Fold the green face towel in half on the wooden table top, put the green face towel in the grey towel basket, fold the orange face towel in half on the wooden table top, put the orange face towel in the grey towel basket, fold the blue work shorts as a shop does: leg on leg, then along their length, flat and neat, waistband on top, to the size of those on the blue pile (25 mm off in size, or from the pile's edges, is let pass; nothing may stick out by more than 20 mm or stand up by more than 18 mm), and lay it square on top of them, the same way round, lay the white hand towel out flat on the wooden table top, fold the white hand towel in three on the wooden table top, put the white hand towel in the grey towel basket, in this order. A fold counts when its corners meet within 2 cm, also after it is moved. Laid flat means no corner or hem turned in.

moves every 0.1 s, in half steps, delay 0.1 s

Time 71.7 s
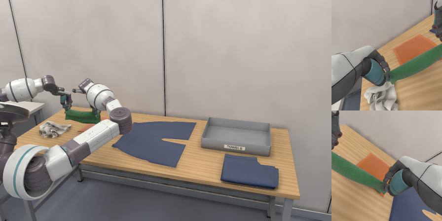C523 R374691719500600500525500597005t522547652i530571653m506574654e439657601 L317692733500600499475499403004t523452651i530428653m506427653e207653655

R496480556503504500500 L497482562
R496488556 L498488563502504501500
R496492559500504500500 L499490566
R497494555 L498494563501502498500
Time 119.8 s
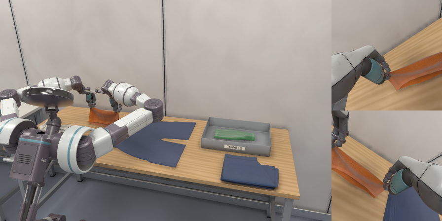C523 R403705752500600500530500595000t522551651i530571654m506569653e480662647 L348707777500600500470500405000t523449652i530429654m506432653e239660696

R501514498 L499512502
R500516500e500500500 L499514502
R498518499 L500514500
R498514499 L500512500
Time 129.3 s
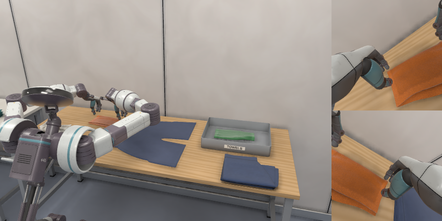C523 R408724768501600503537496593036t521530653i530586655m505587655e474671654 L353725792501600503463503407036t522470654i530414655m506414655e246669701

R505522514 L505526514
R505526511 L506528512
R502526507 L504526508
R500528503 L502524504
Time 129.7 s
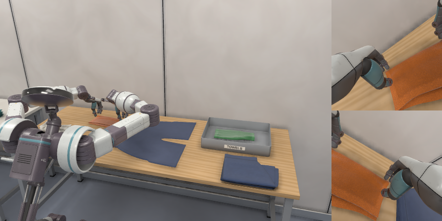C523 R409728771501600503538496592036t521530653i530586655m505587655e473673655 L354730794501600503462503408036t522470654i530414655m506414655e248671702

R499530502e498508503 L499526502
R499528502 L500524500
R499522502 L500524500
R500516500 L502516501
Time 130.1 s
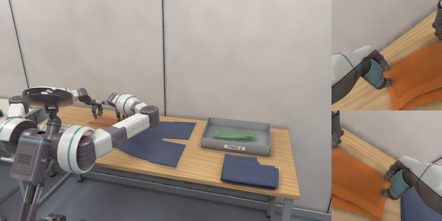C523 R409734771501600503538496592036t521530653i530586655m505587655e473676655 L354735794501600503462503407036t522470654i530414655m506414655e248673702

R501512498 L500512500
L500508500
Ri499500500 L500508500
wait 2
R502508501t500501500i500499500 Lt500498499i500502499m500502500
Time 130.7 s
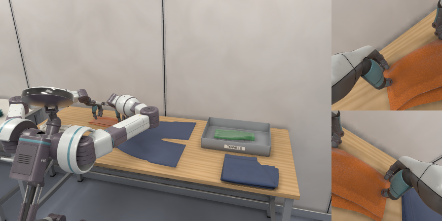C523 R409735771501600504538496592036t521530653i530586655m506587654e473677655 L354737794501600503462503408035t521470653i530414655m506414654e248674702

Rt501505499i500496499m500498499 Lm500503500
Rt501510498i500494499m500497499
Rt501513497i500492498m500496499 Lt500499500m500501500
Lt500496500i500502500
Lt501492499i500504499m500501499
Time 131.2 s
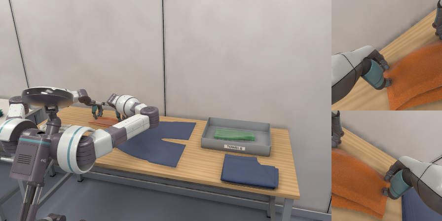C523 R409735771501600504538496592028t522535652i530582654m506585654e473677655 L354737794501600503462503408032t521469653i530416654m506416654e248674702

Rt500500501i500500501 Lt501490498i500506499m500502499
Rt500497502i500501501m500500501 Lt501493498i500504499
R500506500t500501500i500499500m500499500 Lt501492498i500505499m500503499
Ri500498500m500498500 Li500504499
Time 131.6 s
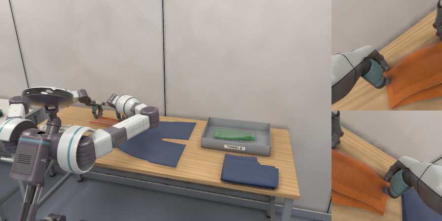C523 R409735771501600504538496592018t522542651i530579653m506582653e473677655 L354737794501600503462503408023t522462652i530420653m506417654e248674702

Rt500504499i500496499m500497500 Lt500494499i500504499m500503499
Rt500505499i500496499 Lt500495499i500504499m500503500
Rt500506499i500495499m500497500
Rt500506499 L500504500t500497500i500503500m500502500
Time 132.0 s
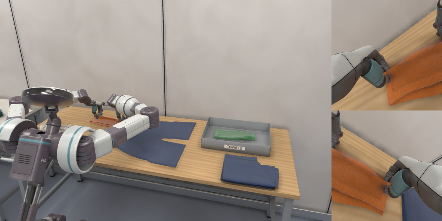C523 R409735771501600504538496592014t522544651i530576653m506580653e473677655 L354737794501600503462503408012t523455650i530425652m506421653e248674702

Ri500495499m500497500 Lt500497500i500503500m500502500
Rt501506499i500495499 L500506503t500496500i500503500m500502500
R500508500m500497500 L500506503t500496499i500504499m500503500
Rt501506498i500495499 Lt500495499i500505499m500503500
Rt500507498i500494499m500497499 Lm500503500
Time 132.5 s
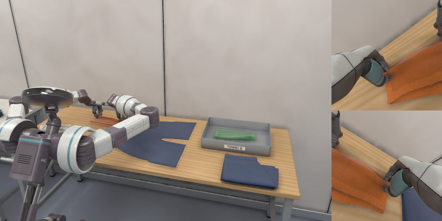C523 R409736771501600504538496592009t522546651i530574653m506577653e473677655 L354737794502600503462504408008t523454651i530426653m506423653e248674702

Lt500495499
Lt500494499i500505499m500503499
Rt501508498 Lm500503499
Rm500498500 Lm500503499
Ri500494498 L499508502t500493498i500506498m500503499
Rm500497500
Lm500503500
Rt500508497
hold
Li500507498m500503499
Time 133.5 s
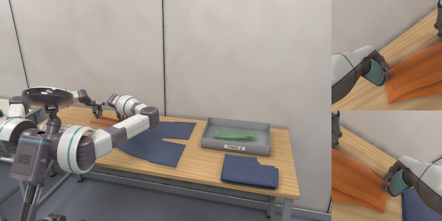C523 R409735771501600504538496592007t522546651i530573653m505575653e473677655 L354737794502600503462504408005t523453651i530428653m506427654e248674702

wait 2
R498498496 L500498497t500492498
R496486492 L498484493e491500496
R494468488 L494466488
R495452484 L490450483i500507498m500503499
R493444480t501508498e504466495 L489442477
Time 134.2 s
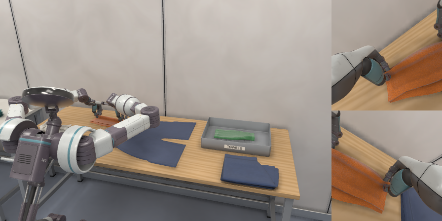C523 R408733770501600504538496592006t522547651i530572653m505574653e474676655 L353734793501600503462503407003t523452652i530428653m506428653e247674702

R492448477497500500500 L492446474t500492497
R493448480497498500500 L493448475497498500500i499507498
R494452478497496500500i499494498m501498499 L490452476496496502500m500503499e489476492
R494450478497494500500t501508497 L490450473496496502500e484482491
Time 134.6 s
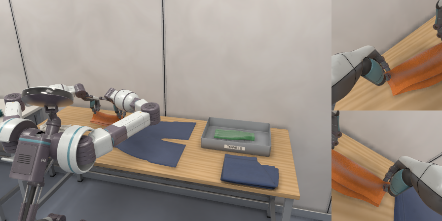C523 R407721765501600503538497593006t522547652i530572653m505574653e475670653 L352723788501600503463503407003t523452652i530429653m506429653e243668700

R493448475497494500500e506474492 L490450470497496500500
R493456472496496502500i500494499 L489454467496496502500
R492448477497496500500 L491448469497496500500e485478489
R492460470497496500500 L487460463496496502500
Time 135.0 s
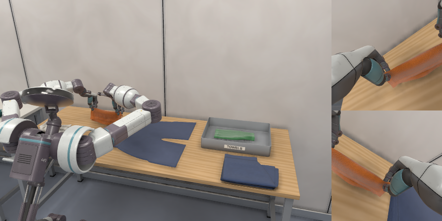C523 R405711761500600502534498594006t522547651i529572653m506574653e477664651 L349712782501600501466501406003t522453652i529430654m505430653e240662698

R491460471497496500500t500509498m500498500 L489460465499496502500
R490460470e507472488 L490460463499496502500
R489462467499498502500i500494498 L489462460
R489462465500498500500t500510497i500493498m500497499 L486462458500498500500e481486486
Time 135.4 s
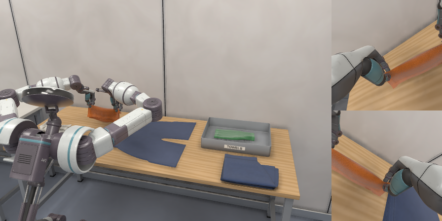C523 R403703754500600500532500595005t522547652i530572654m506573653e478661648 L347704774500600500468500405003t522453652i529430654m505430653e236659695

R490466463500496500500m500496499 L485466457500498500500e476494485
R489464465 L485466457499498502500t501491497
R487464463i500492498 L486464455
R486472458497498500500t500511497 L487470451497498500500
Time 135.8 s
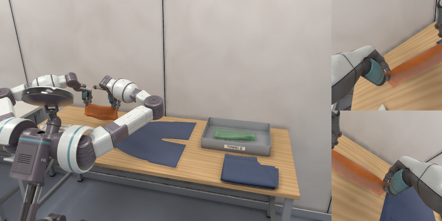C523 R401694747500600501530499595004t522547652i530571654m506572654e481656645 L344696766500600501470501405003t522453652i529430654m505430653e232656692

R488470459 L485470452498496499500
R490472463498496499500m500496499 L487474456e479494485
R489478467t500512496i499492497 L489480460499498502500
R492486474 L491486469
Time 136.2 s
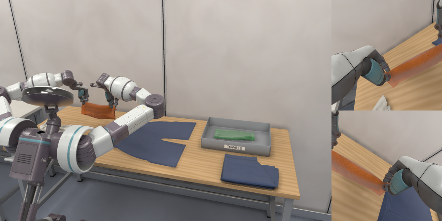C523 R398689738500600500528500596004t522547653i530571654m506572654e482654643 L342690755501600500472501404003t522453652i529430654m505430653e227653688

R496490482m500496499 L493488480
R497496490 L495494489
L500498497
Ri500491497
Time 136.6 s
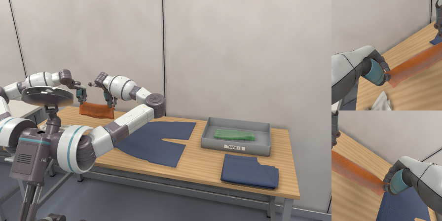C523 R397686734500600500528500596003t522547653i529571654m506571654e483653642 L340687750500600500472500404003t522453652i529430654m505430653e225652686

hold
Rt501513496
hold
Rm500496498
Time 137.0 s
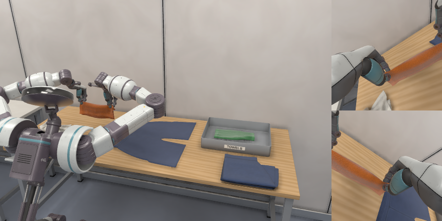C523 R397686734500600500528500596003t522547653i530570654m506571654e483653642 L340688751500600500472500404003t522453652i529430654m505430653e225652686

hold
hold
hold
hold
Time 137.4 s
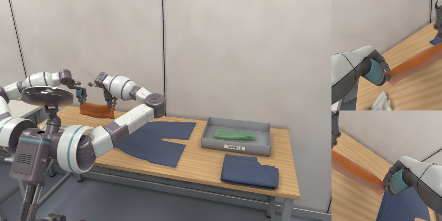C523 R397686734500600500528500596003t522547653i530570654m505571654e483653642 L340688751500600500472500404003t522453652i529430654m505430653e225652686

hold
hold
hold
hold
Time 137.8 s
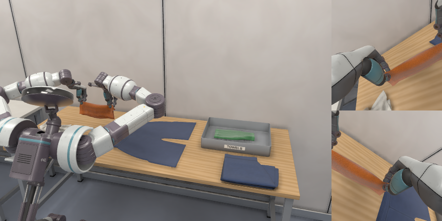C523 R397686734500600500528500596003t522547653i530570654m505571654e483653642 L340688751500600500472500404003t522453652i529430654m505430653e225652686

hold
hold
hold
hold
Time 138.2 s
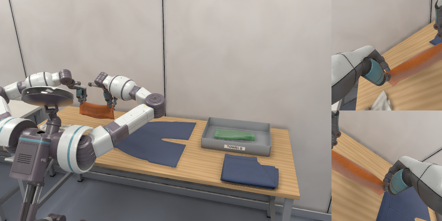C523 R397686734500600500528500596003t522547653i530570654m505571654e483653642 L340688751500600500472500404003t522453652i529430654m505430653e225652686

hold
hold
hold
hold
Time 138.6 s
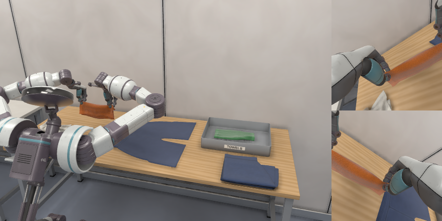C523 R397686734500600500528500596003t522547653i530570654m505571654e483653642 L340688751500600500472500404003t522453652i529430654m505430653e225652686

hold
hold
hold
hold
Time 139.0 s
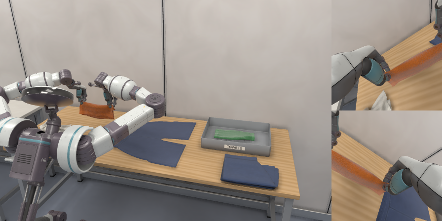C523 R397686734500600500528500596003t522547653i530570654m505571654e483653642 L340688751500600500472500404003t522453652i529430654m505430653e225652686

hold
B500498500
B500497500
B500495500
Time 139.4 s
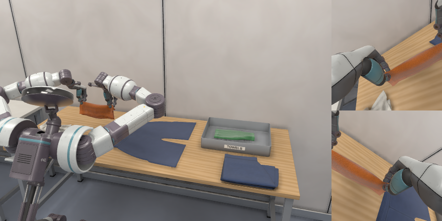C523 R397686734500600500528500596003t522547653i530570654m505571654e483653642 L340688751500600500472500404003t522453652i529430654m505430653e225652686

B500493500
B500491500
B500490500
B500489500
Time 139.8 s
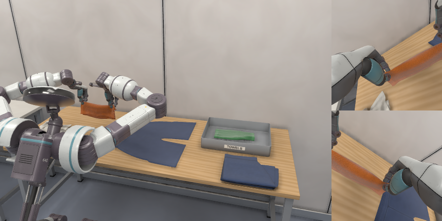C523 R400686733500600500528500596003t522547653i530570654m505571654e486653641 L343688750500600500472500404003t522453652i529430654m505430653e228652685

B500487501
B500486501
B500484501
B500482500
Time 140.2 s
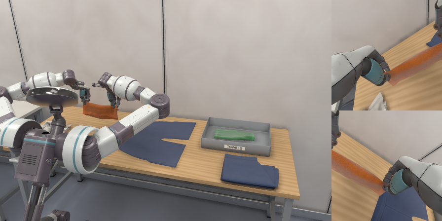C523 R404686732500600500528500596003t522547653i530570654m505571654e490653640 L347688748500600500472500404003t522453652i529430654m505430653e233652684

B501481500
B501480500
B500478501
B500477501
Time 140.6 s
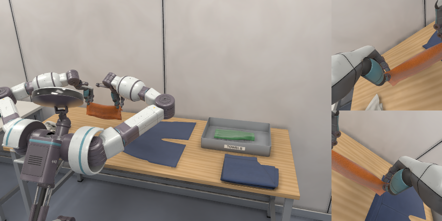C523 R412686730500600500528500596003t522547653i530570654m505571654e498653638 L355687746500600500472500404003t522453652i529430654m505430653e240652682

R501498498 B500475501
B500474500
B500473500
B501472500
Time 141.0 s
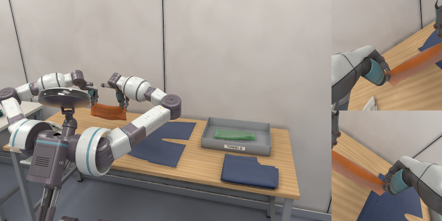C523 R421686728500600500527500596003t522547653i530570654m505571654e507653636 L364688744500600500473500404003t522453652i529430654m505430653e250652679

B501470501
B500469501
B500468501
B500467501
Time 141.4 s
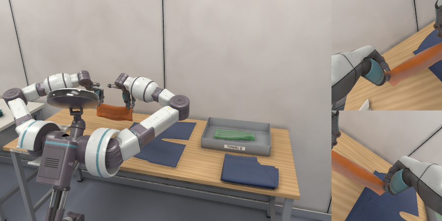C523 R431686725500600500527500596003t522547653i530570654m505571654e519653633 L374688741500600500473500404003t522453652i529430654m505430653e261652676

B500466501
B500465501
B501465500
B501464500
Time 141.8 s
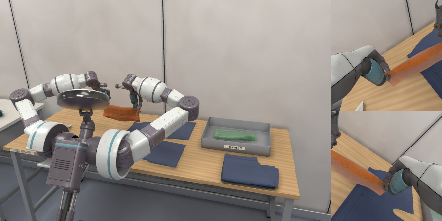C523 R446686721500600500527500596003t522547653i530570654m505571654e533653629 L389688737500600500473500404003t522453652i529430654m505430653e274652672

B500462501
B500461501
B500461501
B501461501
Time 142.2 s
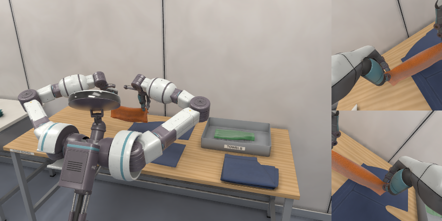C523 R461686717500600500527500596003t522547653i530570654m505571654e547653626 L404688733500600500473500404003t522453652i529430654m505430653e289652668

B501460501
B501459501
B500458501
B500458501
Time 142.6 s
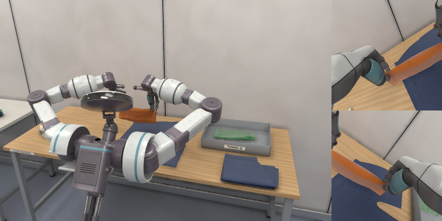C523 R476686714500600500527500596003t522547653i530570654m505571654e563653622 L419688729500600500474500404003t522453652i529430653m505430653e305652663

B500458501
B501458501
B501457501
B500457501
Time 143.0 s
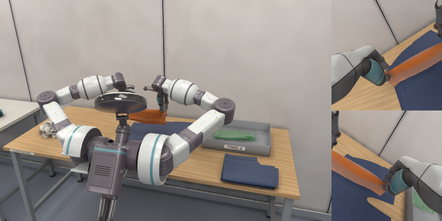C523 R493686709500600500526500596003t522547653i530570654m505571654e580653618 L436687725500600500474500403003t522453652i529430654m505430653e322652659

B500457501
B500457501
B501457501
B501457501
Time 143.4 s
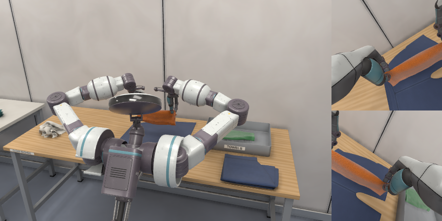C523 R510686705500600500526500597003t522547653i530570654m505571654e597653614 L453687720500600500474500403003t522453652i529430653m505430653e339652654

B501457501
B500457501
B500457501
B500457501
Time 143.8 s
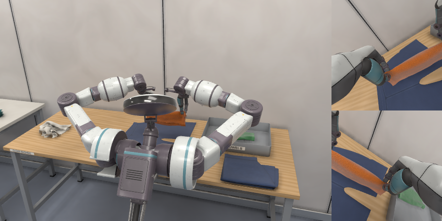C523 R527686701500600500526500597003t522547653i530570654m505571654e614653610 L470688716500600500474500403003t522453652i529430653m505430653e356652649

B500458501
B501458501
B501459501
B501459501
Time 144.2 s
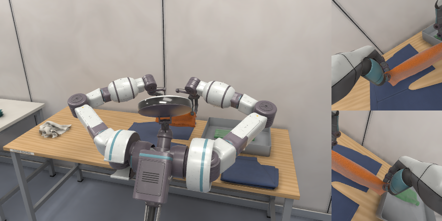C523 R544686697500600500526500597003t522547653i530570654m505571654e631653607 L486688712500600500475500403003t522453652i529430653m505430653e373652645

B500460500
B500461500
B500461501
B500462501
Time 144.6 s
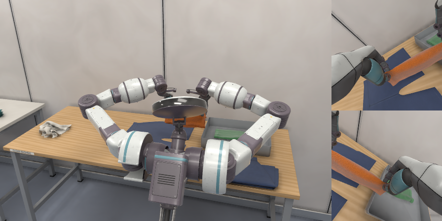C523 R560686693500600500525500597003t522547653i530570654m505571654e648653603 L502688708500600500475500403003t522453652i529430653m505430653e389652641

B501463501
B501464501
B500464501
B500465501
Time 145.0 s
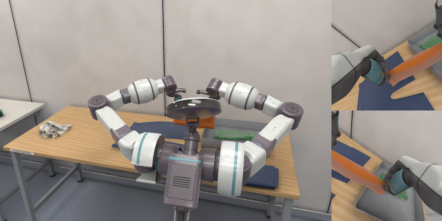C523 R574686690500600500525500597003t522547653i530570654m505571654e662653600 L517688704500600500475500403003t522453652i529430653m505430653e404652637

B500466501
B501467501
B500469500
B500470500
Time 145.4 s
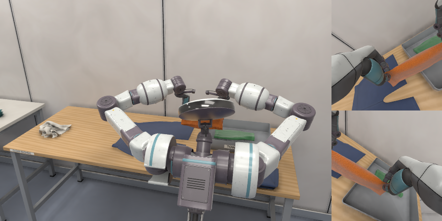C523 R588686686500600500525500597003t522547653i530570654m505571654e676653597 L530687701500600500475500403003t522453652i529430653m505430653e417652633

B500471501
B501472501
B501473501
B500474500
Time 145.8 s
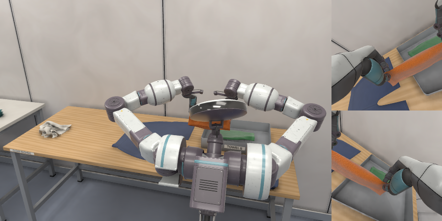C523 R599686684500600500525500597003t522547653i530570654m505571654e688653594 L542687698500600500476500403003t522453652i529430653m505430653e429652630

B500476500
B500477500
B500479501
B500480501
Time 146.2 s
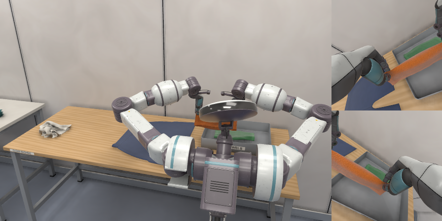C523 R609686681500600500525500597003t522547653i530570654m505571654e698653592 L552687696500600500476500403003t522453652i529430653m505430653e439652628

B500482501
B500483500
B500484500
B501486500
